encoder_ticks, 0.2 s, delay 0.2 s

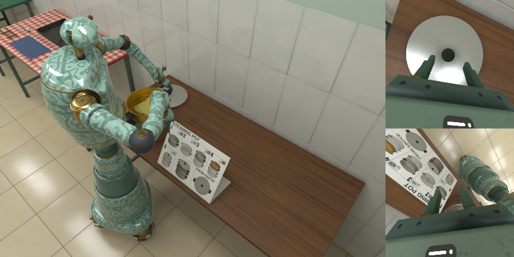R joints 94 52 -100 129 116 -99 8, 338 -198 383, 0 0 -100, -99 -17 0, 42. L joints 55 57 -106 74 48 -45 -64, 432 503 102, 33 32 -89, 71 -70 1, 68. Torso joints 507. Base. Camera 298 -1226 1462, 13 68 -72, 98 -19 -1
3115,2636,906,3514,3367,919,2138,42,2679,2693,846,2888,2595,1531,1322,68,507,0,0,2048

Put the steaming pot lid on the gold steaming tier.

3116,2636,906,3513,3367,919,2137,42,2671,2685,847,2878,2582,1535,1332,70,507,0,0,2048
